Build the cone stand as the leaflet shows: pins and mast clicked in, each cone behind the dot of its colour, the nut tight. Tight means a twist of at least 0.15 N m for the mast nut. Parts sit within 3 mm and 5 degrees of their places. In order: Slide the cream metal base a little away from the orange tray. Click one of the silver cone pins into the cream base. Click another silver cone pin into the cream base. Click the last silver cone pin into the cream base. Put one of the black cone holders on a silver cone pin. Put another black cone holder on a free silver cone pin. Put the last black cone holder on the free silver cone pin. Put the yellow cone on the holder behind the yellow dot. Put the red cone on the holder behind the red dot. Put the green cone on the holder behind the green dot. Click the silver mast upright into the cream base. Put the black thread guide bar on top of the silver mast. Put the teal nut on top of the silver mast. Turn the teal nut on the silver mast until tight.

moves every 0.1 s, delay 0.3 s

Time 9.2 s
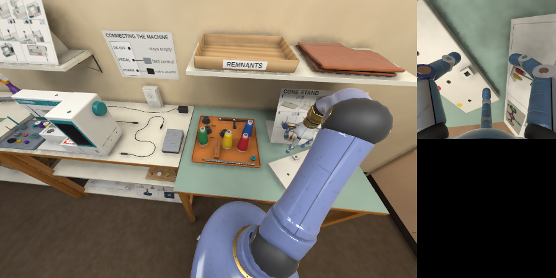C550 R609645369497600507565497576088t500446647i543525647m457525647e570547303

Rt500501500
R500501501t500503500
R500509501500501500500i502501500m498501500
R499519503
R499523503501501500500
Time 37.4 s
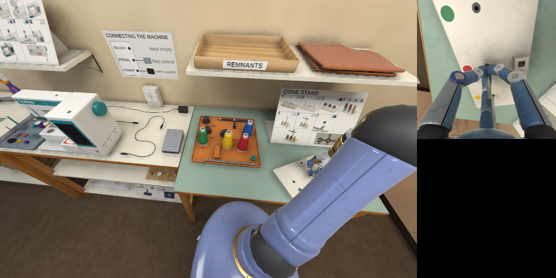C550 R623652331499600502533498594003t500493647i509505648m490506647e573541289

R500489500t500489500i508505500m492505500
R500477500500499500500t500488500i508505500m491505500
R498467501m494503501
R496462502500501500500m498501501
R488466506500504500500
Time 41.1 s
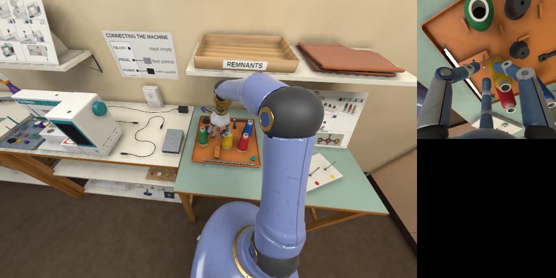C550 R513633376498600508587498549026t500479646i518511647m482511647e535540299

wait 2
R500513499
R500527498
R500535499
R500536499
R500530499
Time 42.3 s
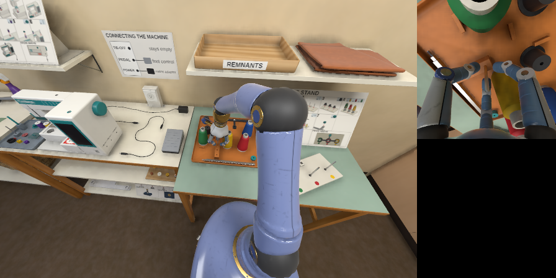C550 R513651376498600508587498549026t500479646i518511647m482511647e534544306

Rt500505500i496497500m504497500
R501500499
Ri495497500m505497500
Rt500505500i495498500m505497500
Rt500505500i495498500m505498500
Ri495497500m505497500
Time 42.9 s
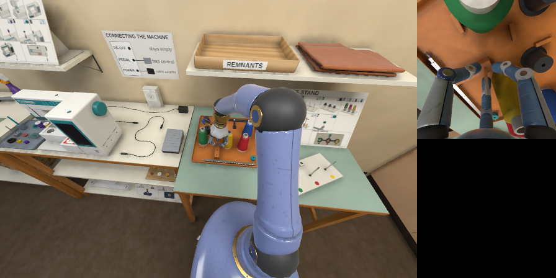C550 R513652376498600508587498549020t500482646i516509647m484509647e534544306

Rt500505500i495497500m505497500
Rt500505500i495497500m505497500
Rt500505500i495497499m505497499
Rt500502499i496498498m504498498
Rt500506496i491495494m509495494
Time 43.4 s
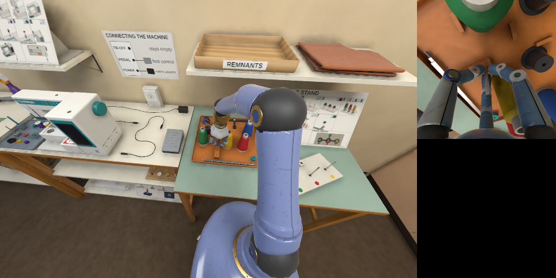C550 R513652376498600508587498549006t500489646i509505647m491505647e534544306

Rt500510494i485492490m515492490
Rt500512493i485491489m516491489
Rm515492490
Rt500511494i486491490
hold
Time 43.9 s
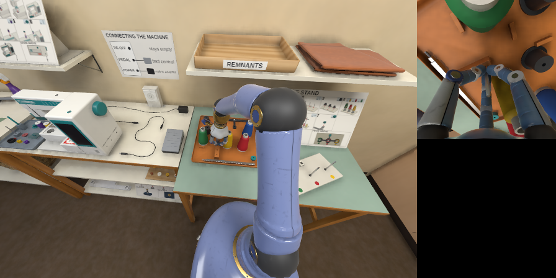C550 R513652376498600508587498549001t500491646i507504647m493504647e534544306

hold
R500493500
R500486500
R500482500
R501480500
R502476498
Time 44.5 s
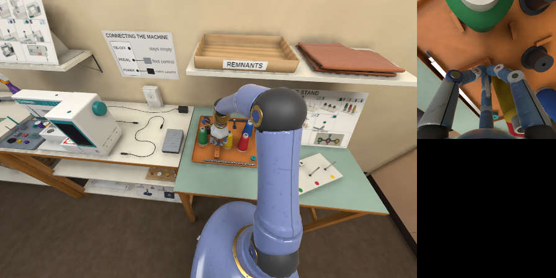C550 R513651376498600508587498549000t500491646i507504646m493504646e534544306

R504473495
R512471488
R521471481499501500500
R532476476
R539482475498500499500
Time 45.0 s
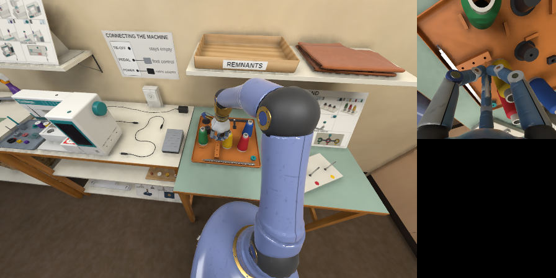C550 R514639375498600509587498549000t500491646i507504646m493504646e535540300

R544488474
R545493474
R547496474498500500500
R547497475
R547499475498500499500
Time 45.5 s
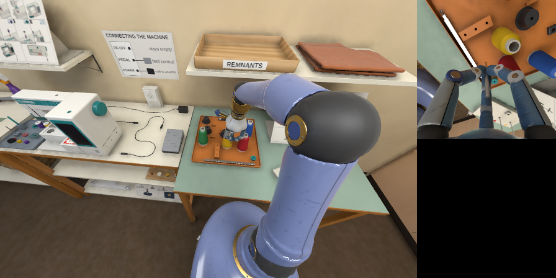C550 R531628363498600508587498548000t500491646i507504646m493504646e541533284

R546501474
R546504474
R546505474498500499500
R545506474
R546508474
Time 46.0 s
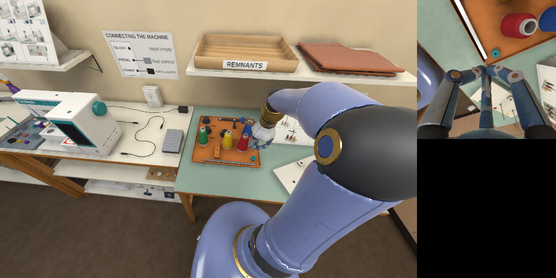C550 R556627349498600506587499549000t500491646i507504646m493504646e545530273

R546510474
R545512475498500499500i486492491m514491490
R543515475
R540518477
R532521481
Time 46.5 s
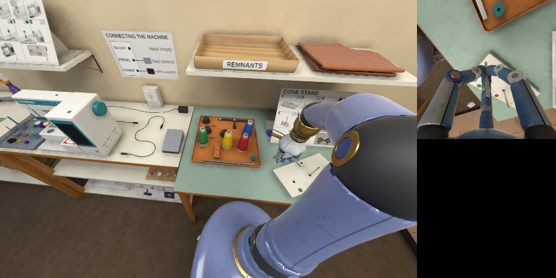C550 R581631336499600505587499549000t500491646i507504646m493504646e548530270

R523523487499501499500
R512521493
R505517497
R500509499
hold
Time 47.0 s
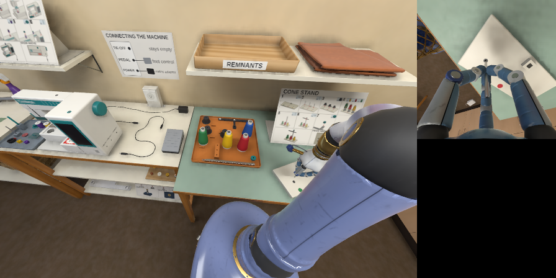C550 R600641325499600502588500548000t500491646i507504646m493503646e554531276

hold
hold
R500502501500500499500
R500505501500500498500
R500505500500500498500
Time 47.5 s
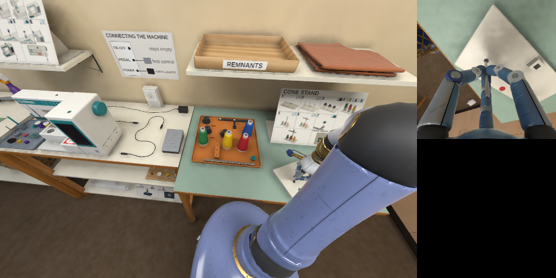C550 R601646324500600502588499548000t500491646i507504646m493503646e556532278

R500504499
R501504499
R501504499
hold
hold
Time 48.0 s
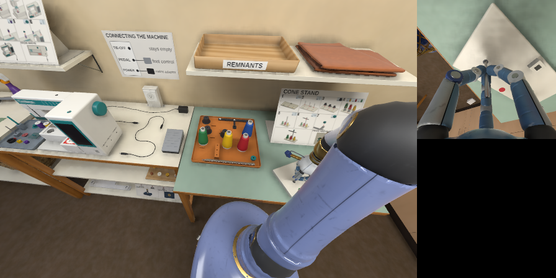C550 R601648324502600502588497548000t500491646i507504646m493503646e556533279

hold
R500502500
R500505500
R500506500
R500506500t500511493m514492491
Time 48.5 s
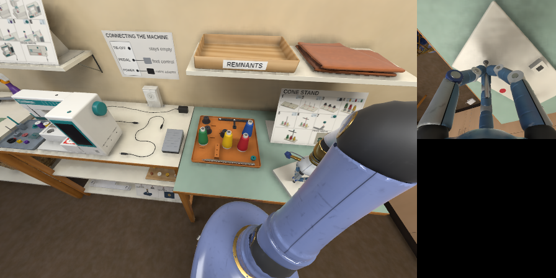C550 R601649324502600502588497548000t500491646i507504646m493503646e556533280

R499506500
R499506500
R500506500
R500507500
hold
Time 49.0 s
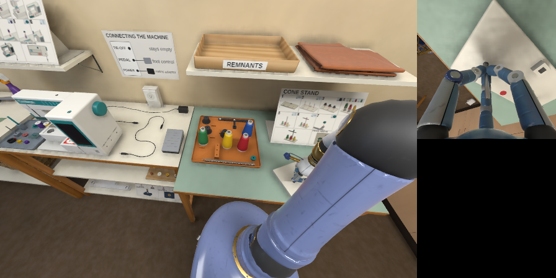C550 R601651324502600502588497548000t500491645i507504646m493503646e557533281

hold
hold
R500499500
R500497500
R500497500
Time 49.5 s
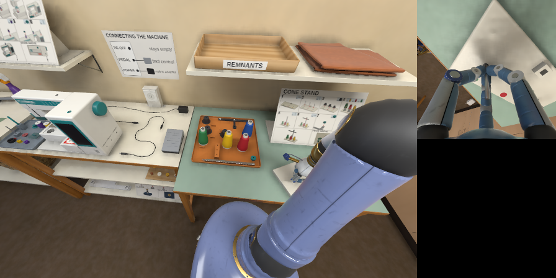C550 R601652324502600502588497548000t500491645i507504646m493503646e558534282

hold
hold
R500500500
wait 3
R500498500t500507497i492495495m509495495
Rt500501499i499499499m502499499
R500498500501501500500t500499500i501500500m499500500
Rt500499500i501501500m499501500
R500499500500501500500t500498499i501501499m499501499
R500497500t500498499i502501499m498501499
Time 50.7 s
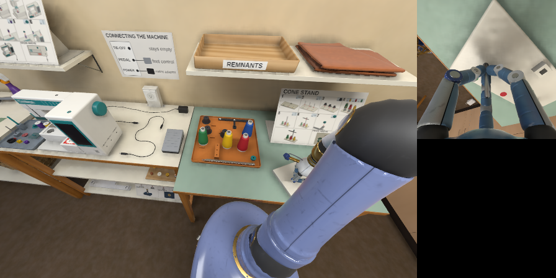C550 R601652324502600502588497548002t500490646i508504646m493503647e557533282

R500486500t500492500i507504500m492505500
R499474500500499500500t500487501i512507500m488507500
R499464502t500482501i516509500m485510500
R497462505t500486500i514508500m487508500
R491467512501500500500t500492500
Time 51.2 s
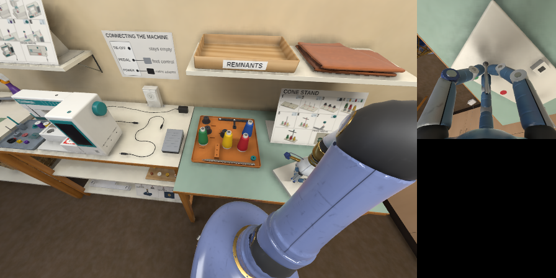C550 R601649324502600502588497547009t500486645i511506646m489505646e556533280

R484474520503501500500
R476482528504501500500
R470487534504501500500
R465491538504502501500
R464494539504502501500
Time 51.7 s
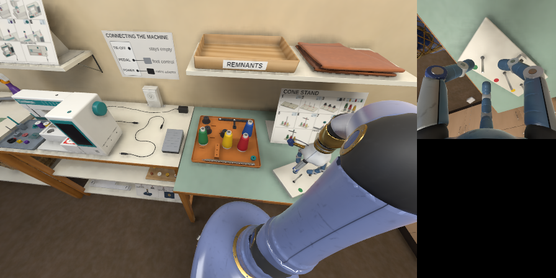C550 R597632329503600505588495547047t500468646i527515646m473515646e550530271

R464496539505501501500
R463496540506501500500
R463497540506501500500
R464497540506501501500
R464498540506501501500
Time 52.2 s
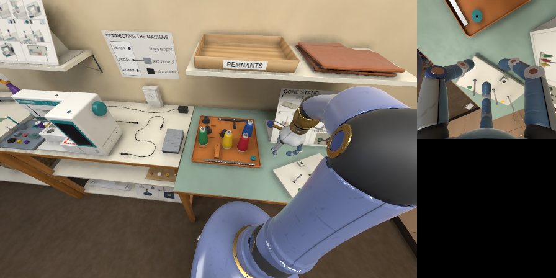C550 R579627349502599512590493544048t500468646i528516646m473516646e548530274

R463499540507501501500
R464500540508501501500
R464502539508501501500
R463505539508501500500
R463508538508501500500
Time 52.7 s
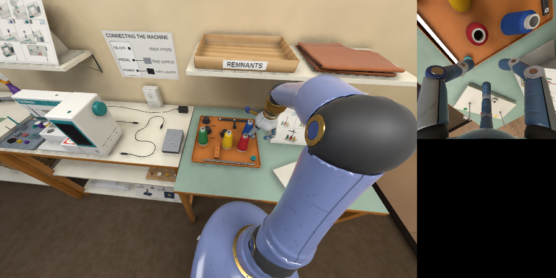C550 R559625370502598522591489541048t500468646i528516646m473516646e545532283

R464514532507501500500
R466522527505502500500
R470531519499502501500
R474536514494501501500
R480531510491501501500
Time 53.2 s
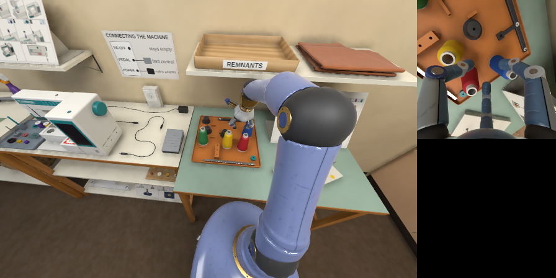C550 R539629390502594534591484537048t500468646i528516646m473516646e540537295

R484522507491501501500
R491517505494501500500
R497514504497500500500
R499509502
hold
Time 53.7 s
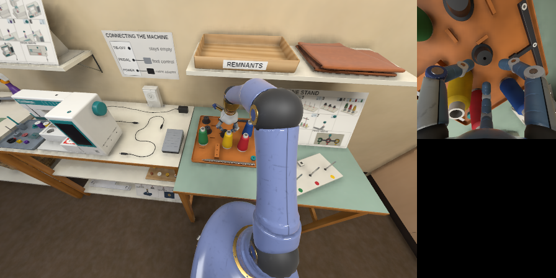C550 R526644397502597523593489536048t500468646i528516646m473516646e534547310

hold
hold
R501510502
R501520505
R500521505
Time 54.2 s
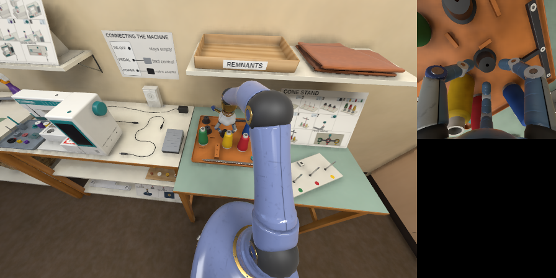C550 R525648398502598521593490536048t500468646i528516646m473516646e533550313

R500516503
R500508501
R501503501
hold
hold
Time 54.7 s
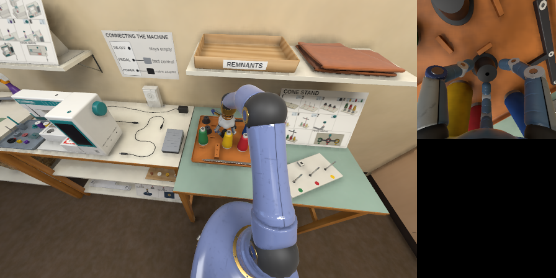C550 R525656400502598521593490536048t500468646i528516646m473516646e533554317

Rt500502500i498500500m502499500
Rt500504500i496498500m504498500
hold
Rt500504500m504498500
Rt500504500i497498500m504498500
Rt500504500i497498500m504498500
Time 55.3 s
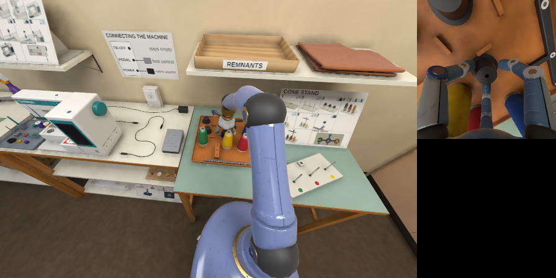C550 R525657400502598521593490536043t500471646i526515646m475515646e533554318

Rt500504500i497498500m504498500
Rt500499500i501500500m500499500
Rt500503499i496498499m505497498
Rt500507497i491495496m509494495
R500498500t500510496i487493495m512493494
R501487499501500500500
R503474498502500500500
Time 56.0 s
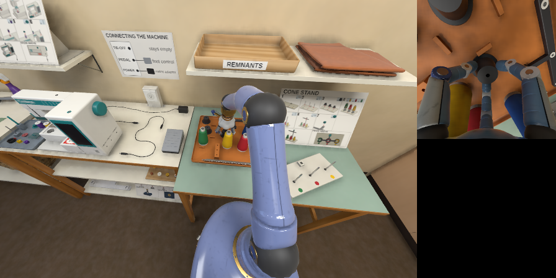C550 R525656400502598521593490536036t500474646i523513646m478513647e533554318

R510465494507500500500
R519461490511500500500
R528459486511500499500
R534462485508500499500
R539467482503500500500
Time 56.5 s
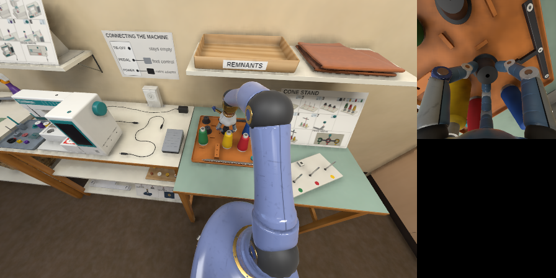C550 R527647399502597526593489536033t500476646i522512646m480512646e534549312

R543473479499500500500
R546480479497500500500
R548486478495500500500
R549491477495500501500
R549494477495500501500
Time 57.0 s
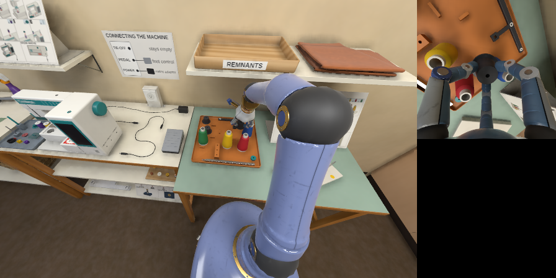C550 R546628390502593537593484534033t500476646i522512646m480512646e542537294

R549497476495501500500
R550499476496501500500
R549500476496500500500
R550500475
R550501475497500500500
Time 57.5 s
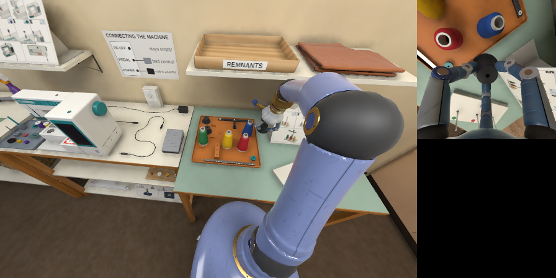C550 R572624378502596529593487535033t500476646i522512646m479511646e549534287

R549501475
R549502476498500499500
R549502475498500499500
R549502475t500505498i493496497m508497497
R549502475498500500500
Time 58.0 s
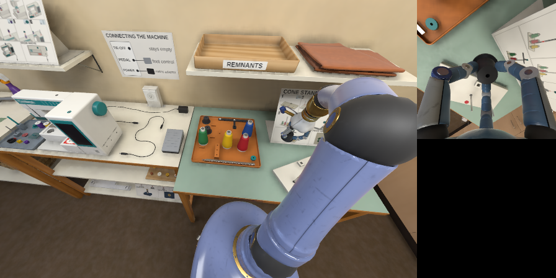C550 R598624365501597525593490536033t500476646i522512646m479511646e556535285

R549502475
R549503475
R548504475
R548505475
R542507478
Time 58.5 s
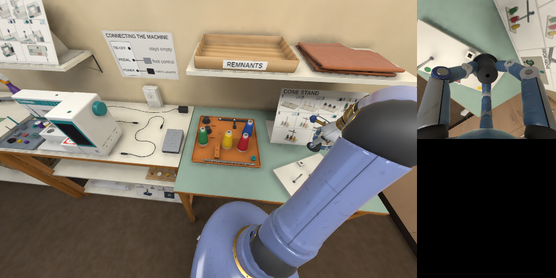C550 R625625351502598522593490537033t500476646i522512646m480512646e566538287

R536508481499501499500
R526507486
R518505491
R508502495
R502501498
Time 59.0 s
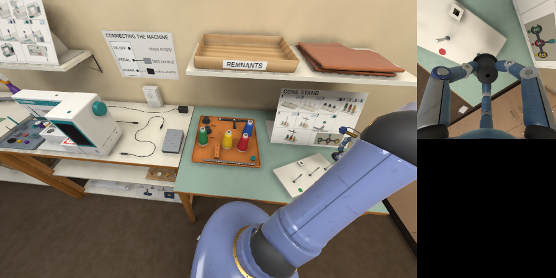C550 R648629339502598521593491536033t500476646i522512646m480512646e579543288

hold
hold
R489501504498500500500
R480503507497500500500
R481505507497500500500
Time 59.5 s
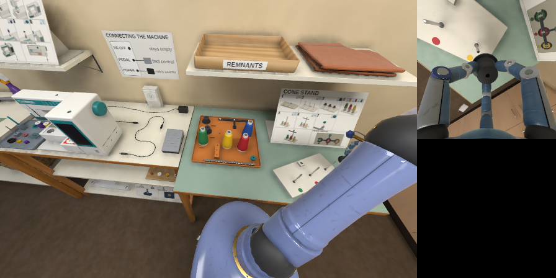C550 R653630337502598521593490536033t500476646i522512646m480512646e582545288

R489507503
R496508501
R498508500
hold
R500501500
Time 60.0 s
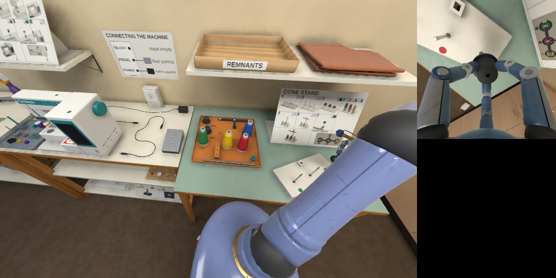C550 R646632339503598517593491536033t500476646i522512646m480512646e578544290

hold
hold
R500511500e505503499
R500522500
R500529501
R499530501i491496497m507497498
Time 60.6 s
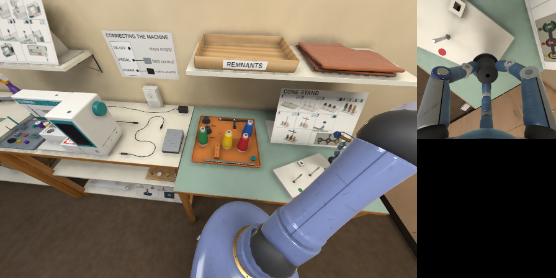C550 R646634339502598517593491536033t500476646i522512646m480512646e579544290

R499525500
R499519500t500507498i490495496m509496497
R500513500t500506498i491495496m508496497
R500509500t500505499i492496497m508497497
R500504500
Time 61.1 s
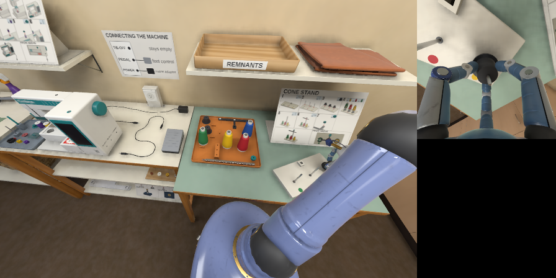C550 R645648339502599517593492536033t500476646i522512646m479512646e583548292

Rt500505498
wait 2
R500501500t500502500i496498499m504498499
Rt500500501i499500500m501500500
R500501500500501500500t500499500i501500500m499501500
Rt500498500i501501500m498501500
Rt500498500i502501500m498501500
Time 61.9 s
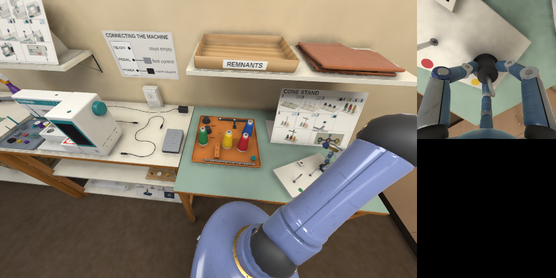C550 R646652340502598517593491536034t500476646i522513646m479512646e584549293

R500500500500501500500t500497500i502502500m497501500
Rt500495500i504503500m495503500
R500497500t500495500i503502500
R500486500500499500500
R500472500500498500500
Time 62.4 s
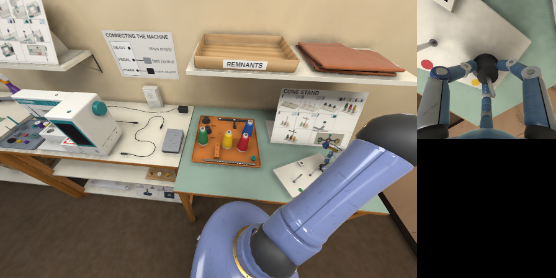C550 R646652339503598517593491535040t500472646i525514646m476514646e584549293

R498462500
R495459501
R487465504
R478473508
R466481515
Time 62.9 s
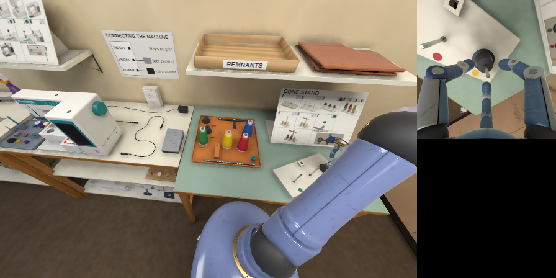C550 R645640339503598517593491536048t500468647i527516646m473516646e581545291

R457487521501500500500
R452492524
R451495525501500501500
R451496526501500501500
R451497526502500501500
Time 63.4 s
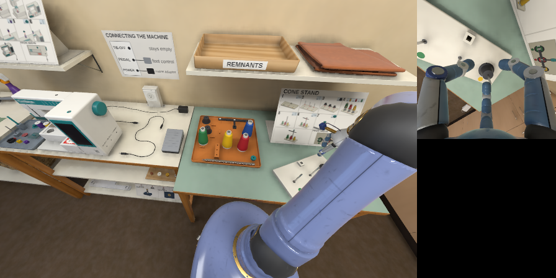C550 R628628347503598518593490536048t500468647i528516646m473516646e569539287

R451498526
R451498527502500501500
R451498527
R452499527502500500500
R452500527503500500500
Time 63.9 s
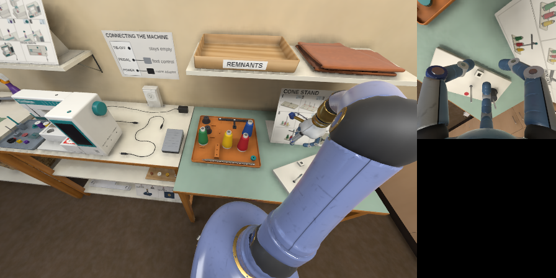C550 R602627360502598521593490535048t500468647i528516646m473516646e558535286

R451500527504500501500
R451502527504500501500
R452504528504499500500
R453505527505499500500
R452506527506500500500
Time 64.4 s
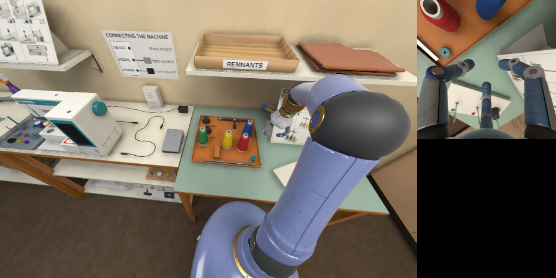C550 R576626375502597526593489534048t500468647i528516646m473516646e551535288

R452510526506500500500
R452512525506500500500
R452515523505500500500
R452517523504500500500
R452519522
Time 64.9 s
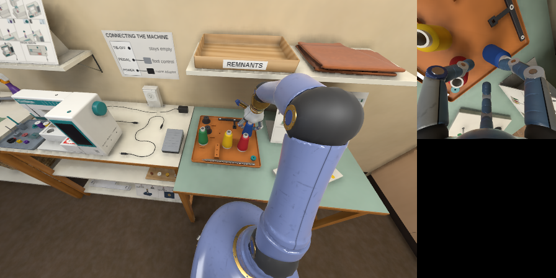C550 R550630390502594534593486534048t500468647i528516646m473516646e544537294

R452519522500500500500
R452517521498500500500
R451516519496500500500
R452512513494500500500
R454509507493500501500
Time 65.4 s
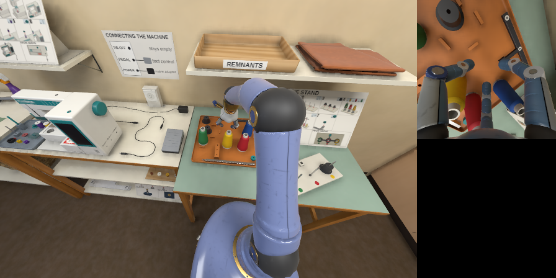C550 R524640402503593536593484533048t500468647i528516646m473516646e533544305

R464505502493500501500
R475503499493500501500
R487506499495500501500
R495509501497499500500
R499507502
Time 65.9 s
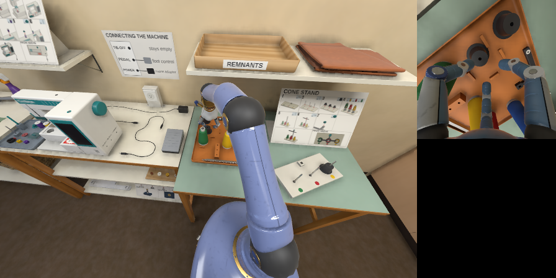C550 R501645406503597524593489534048t500468647i528516646m473516646e521556316

R500503500500500500500
hold
hold
R500510502
R499520503
